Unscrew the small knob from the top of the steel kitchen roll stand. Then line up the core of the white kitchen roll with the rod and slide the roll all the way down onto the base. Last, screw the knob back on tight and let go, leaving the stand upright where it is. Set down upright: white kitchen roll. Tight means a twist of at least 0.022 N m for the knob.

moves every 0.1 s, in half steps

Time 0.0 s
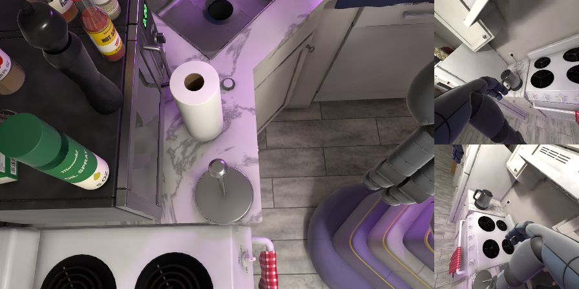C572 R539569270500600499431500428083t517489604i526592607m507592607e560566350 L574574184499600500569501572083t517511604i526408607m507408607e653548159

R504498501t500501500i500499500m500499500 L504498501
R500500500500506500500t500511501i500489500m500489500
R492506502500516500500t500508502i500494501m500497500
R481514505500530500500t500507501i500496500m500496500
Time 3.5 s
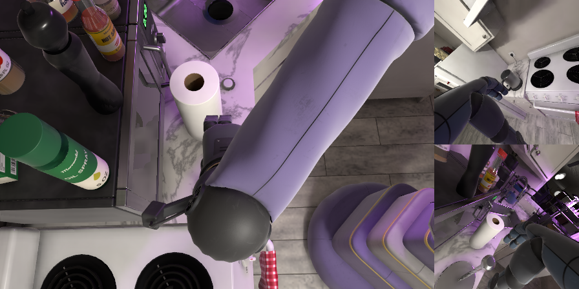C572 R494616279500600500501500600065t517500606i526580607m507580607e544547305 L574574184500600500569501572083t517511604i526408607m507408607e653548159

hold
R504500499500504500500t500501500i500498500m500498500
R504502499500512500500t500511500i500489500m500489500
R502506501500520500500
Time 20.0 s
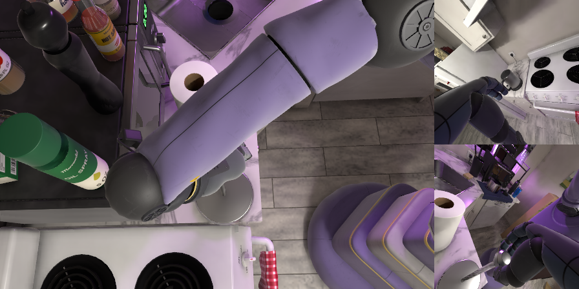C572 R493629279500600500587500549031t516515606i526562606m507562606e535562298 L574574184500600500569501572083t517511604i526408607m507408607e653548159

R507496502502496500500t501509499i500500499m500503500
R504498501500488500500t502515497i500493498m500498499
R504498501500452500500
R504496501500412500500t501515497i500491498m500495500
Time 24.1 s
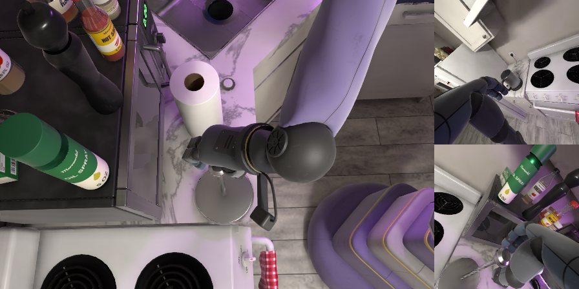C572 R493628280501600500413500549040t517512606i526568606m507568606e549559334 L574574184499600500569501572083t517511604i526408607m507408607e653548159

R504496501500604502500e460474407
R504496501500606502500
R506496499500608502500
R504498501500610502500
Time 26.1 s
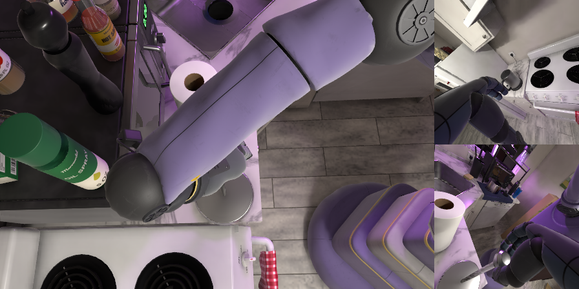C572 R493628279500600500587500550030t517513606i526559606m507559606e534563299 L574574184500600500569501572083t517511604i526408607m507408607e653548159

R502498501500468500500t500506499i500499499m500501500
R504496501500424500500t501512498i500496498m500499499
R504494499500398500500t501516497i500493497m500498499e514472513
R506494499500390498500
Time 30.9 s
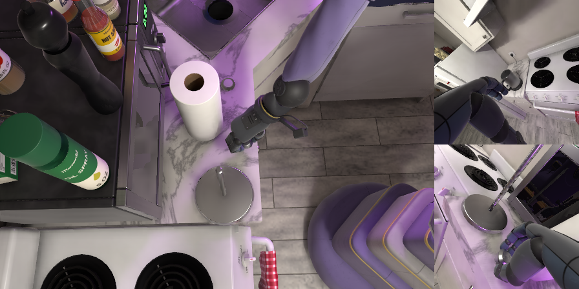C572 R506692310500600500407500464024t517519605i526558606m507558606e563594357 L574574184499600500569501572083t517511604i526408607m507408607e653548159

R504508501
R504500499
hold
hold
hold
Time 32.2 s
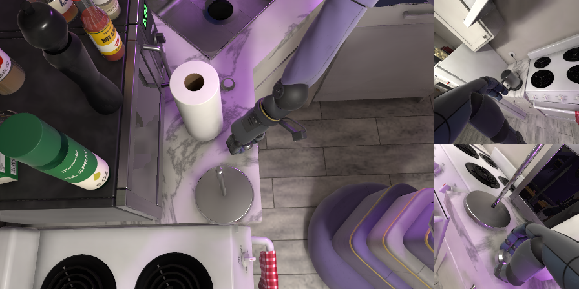C572 R506695310500600500407500464023t517519605i526558606m507558606e564598357 L574574184499600500569501572083t517511604i526408607m507408607e653548159

hold
hold
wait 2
R502498501t500508498i500494498m500497499
Rt500501500i500499500m500499500
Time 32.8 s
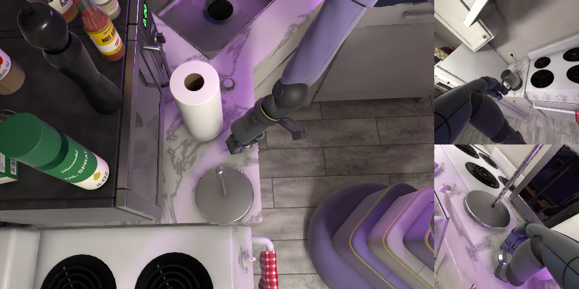C572 R506695310500600500407500464024t517518605i526558606m507558606e564598357 L574574184500600500569501572083t517511604i526408607m507408607e653548159

Rt500498500i500502500m500502500
Rt500497500i500504500m500504500
Rt500495500i500508500m500508500
Rt500495500i500508500m500508500
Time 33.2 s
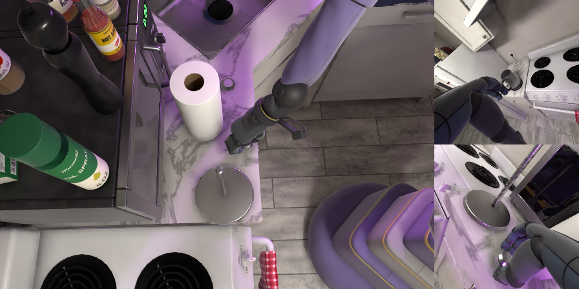C572 R506696311500600500407500464031t517515605i526562606m507562606e564598357 L574574184500600500569501572083t517511604i526408607m507408607e653548159

Rt500498500m500505500
Ri500502500
R504492499498500500500
R502480501494504501500
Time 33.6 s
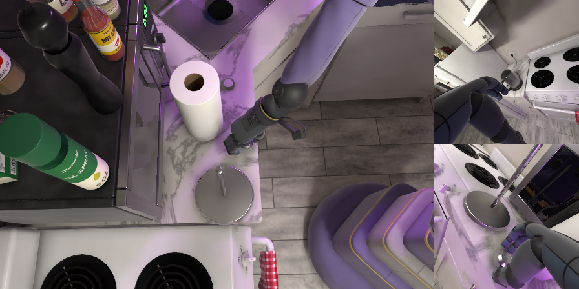C572 R506695310500600499407500464039t517513605i526567606m507567606e564598357 L574574184500600500569501572083t517511604i526408607m507408607e653548159

R506464507488508503500
R510444516480514503500
R514438523473518507500e574498539
R512452524471520507500e583526535
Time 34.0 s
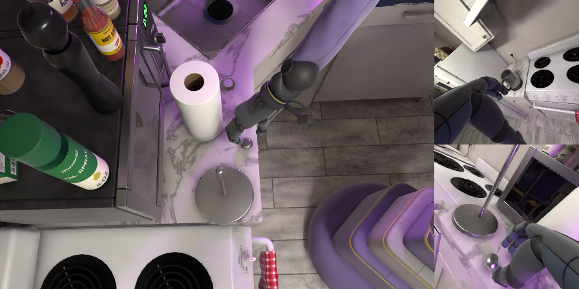C572 R507684314495599483403491475039t517513605i526567606m507567606e575596364 L574574184500600500569501572083t517511604i526408607m507408607e653548159

R511468518469520508500e580544525
R510476516469520508500e572542517
R511476520469520508500e567534512
R512474524469520508500e564528509
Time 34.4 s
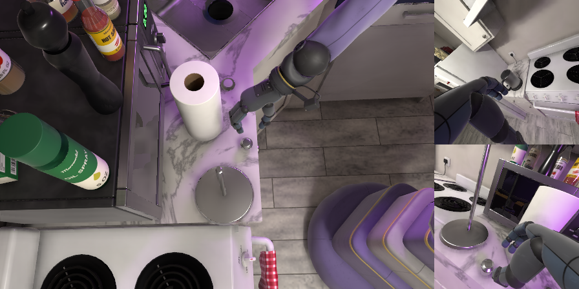C572 R508679318486592463402483493039t517513605i526567606m507567606e591605368 L574574184500600500569501572083t517511604i526408607m507408607e653548159

R513472526469520508500
R513472528469520508500
R511474528469520508500
R509474529469520508500
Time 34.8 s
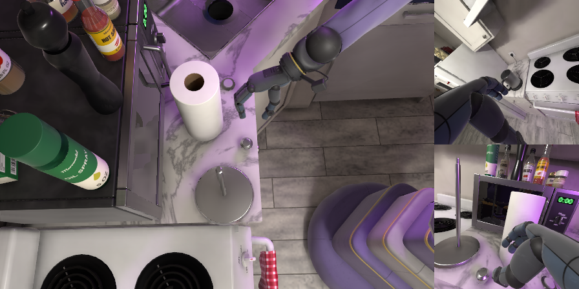C572 R510673323475580445403478512039t517513605i526567606m507567606e603608369 L574574184499600500569501572083t517511604i526408607m507408607e653548159

R505474528471518507500
R503474528471520507500
R500474527469520508500
R499474527469520508500
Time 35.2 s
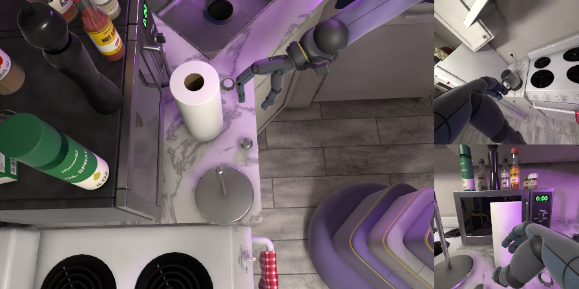C572 R510668329462564434408478531039t517513605i526567606m507567606e610611369 L574574184500600500569501572083t517511604i526408607m507408607e653548159

R494474526469520508500
R490474527469520508500e513514495
R488474526471520507500e503506497
R485474524471520507500e500506498
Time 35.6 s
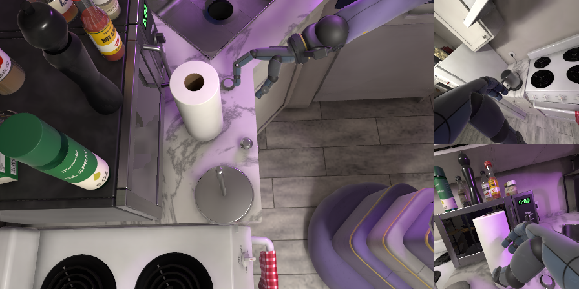C572 R506662334449546428415482549039t517513605i526567606m507567606e613614368 L574574184500600500569501572083t517511604i526408607m507408607e653548159

R485476524469520508500e499512496
R486478520469520510500e499512496
R489480515471522509500e497510497
R491484513471520507500e497514495
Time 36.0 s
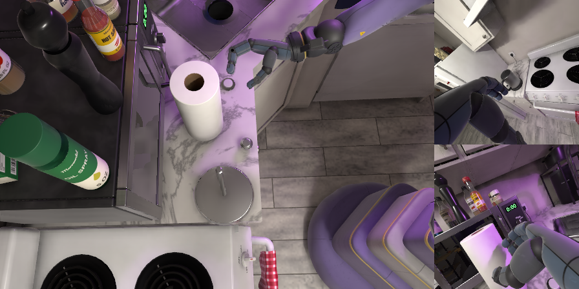C572 R503658338437529428423489563039t517513605i526567606m507567606e613616367 L574574184500600500569501572083t517511604i526408607m507408607e653548159

R488484511471518507500e493512496
R483482513477516506500e484504500
R478480510483512504500e476498502
R480486503488508503500e478496501
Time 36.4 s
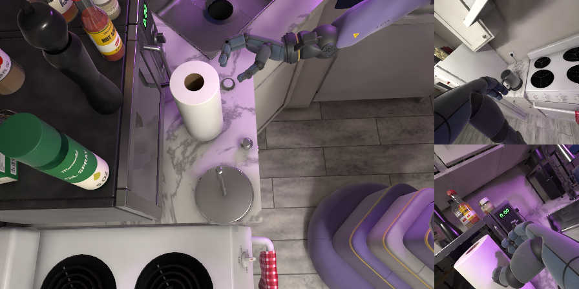C572 R499655341428514432431498572039t517513605i526567606m507567606e610617367 L574574184500600500569501572083t517511604i526408607m507408607e653548159

R487492499494504501500e482498500
Re490500500
hold
R504496499
R504496499498500500500
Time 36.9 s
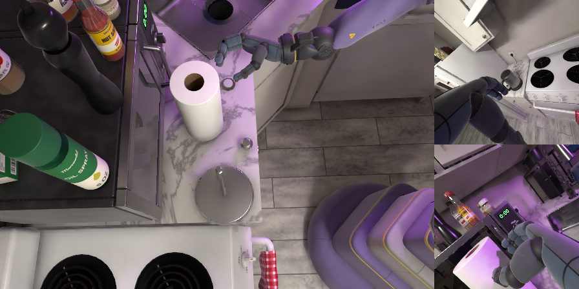C572 R497654341427511433432500574039t517513605i526567606m507567606e608617367 L574574184500600500569501572083t517511604i526408607m507408607e653548159

hold
hold
Rt500499500i500501500m500501500
Rt500489501i500511500m500511500
Rt500473497i500528496m500526497
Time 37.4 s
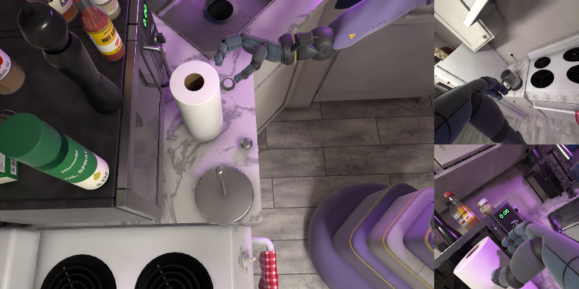C572 R497654341427511433432501574050t517508606i526573606m507573606e608617367 L574574184499600500569501572083t517511604i526408607m507408607e653548159

Rt498464490i500535491m500535491
Rt500467484i500532488m500532488
Rt498479487i500523489
Rt501491492i500512493m500512493
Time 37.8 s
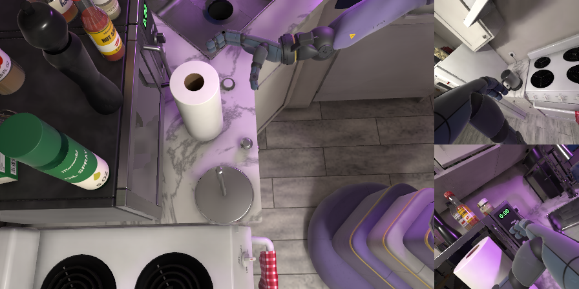C572 R497654341427511433432501574083t515471593i526609595m507609595e608617367 L574574184500600500569501572083t517511604i526408607m507408607e653548159

Rt501497496
hold
R499496496t501500500i500499500m500499500
R489498488t500503502i500496502m500498501e474492502
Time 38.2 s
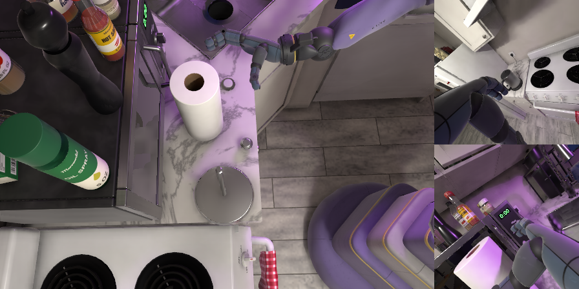C572 R496654340427511433432501574083t517470591i526612593m507612593e607617367 L574574184499600500569501572083t517511604i526408607m507408607e653548159

R473500476t500501501i500499500m500500501e453490501
R453502462t500504503i500497502m500499501
R443504454t500507505i500494503m500498501
R446504456t500499500i500499501m500499501
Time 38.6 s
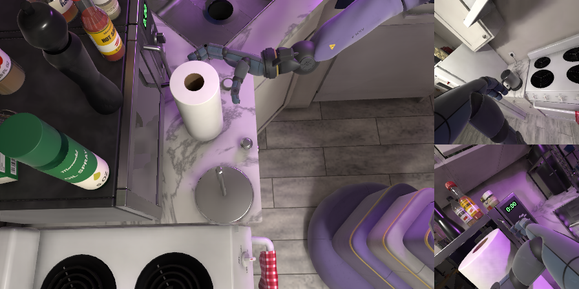C572 R485655332427511433432501574083t517475594i526609595m507609595e596617365 L574574184500600500569501572083t517511604i526408607m507408607e653548159

R458502465t500499500i500499501
R473498476502502501500t500496498i500502500e472516486
R486496487i500501500e487518489
R497498495500500500500
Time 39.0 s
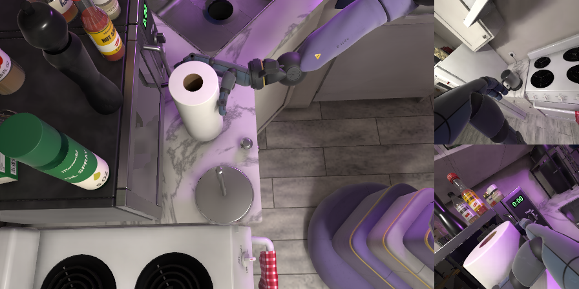C572 R480656327426511433433500574083t517471593i526610595m507610595e589620363 L574574184499600500569501572083t517511604i526408607m507408607e653548159

Rt500499499
hold
hold
Ri500491507m500491507
Ri500488509m500488509
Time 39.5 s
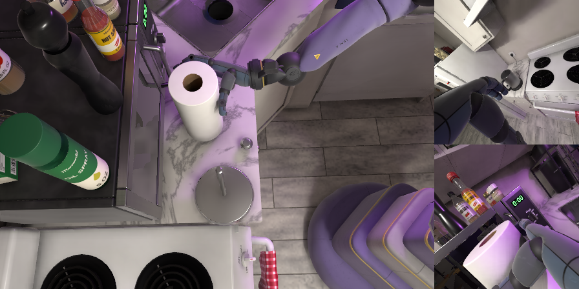C572 R479656327427511433433500574083t517471592i526606598m507606598e589621363 L574574184499600500569501572083t517511604i526408607m507408607e653548159

Ri500488508m500488508
Ri500487507m500487507
Ri500499500m500487504
Rt500501501i500499500m500499500
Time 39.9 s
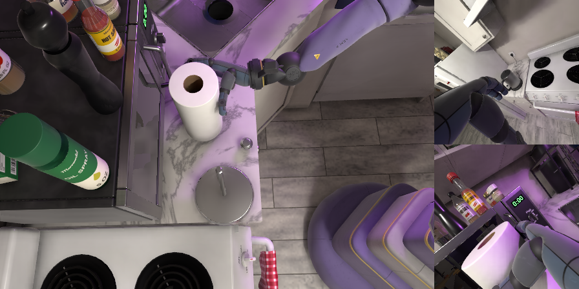C572 R479656327427511433433500574083t517471592i526596604m507596604e589621363 L574574184500600500569501572083t517511604i526408607m507408607e653548159

Rt500506504i500497500m500499499
Rt500510507i500492502m500497501
Rt500512507i500488502m500494501
hold
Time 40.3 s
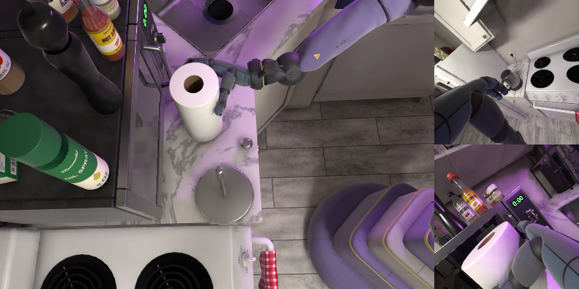C572 R479656327427511433433500574083t517479598i526594604m507594604e589621363 L574574184500600500569501572083t517511604i526408607m507408607e653548159

Rt500509504i500485503m500491503
Ri500485504m500491503
Ri500485503m500491503
R504490499t500505502i500486503
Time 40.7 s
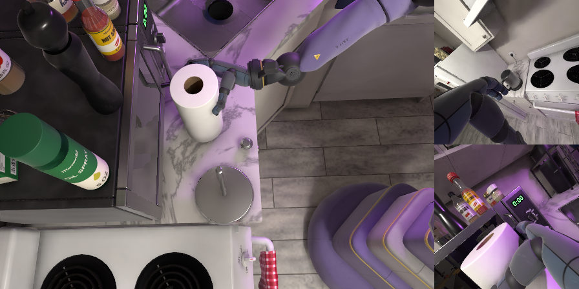C572 R479656327427511433433500574083t517483601i526590606m507590606e589621363 L574574184500600500569501572083t517511604i526408607m507408607e653548159

R503474497
R503450497
R503418495
R504396493t500506502i500485500m500491500e503436522
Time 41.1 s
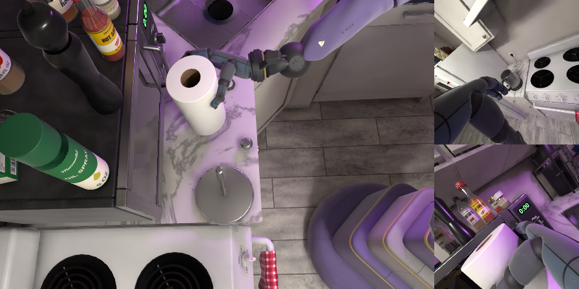C572 R480643327427511433433500574083t517484601i526588607m507588607e589614365 L574574184500600500569501572083t517511604i526408607m507408607e653548159

R503386489t500508503
R504386491500498500500
R504386491
R504386491e506430507 Le497500503
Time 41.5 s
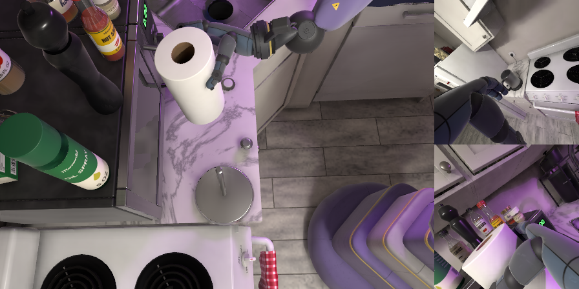C572 R480620325427512432432500573083t517486602i526586607m507586607e590596369 L574574184500600500569501572083t517511604i526408607m507408607e653548159

R504386491
R506388490e504418499
R507390486498498500500e500400490
R509392477e497388480
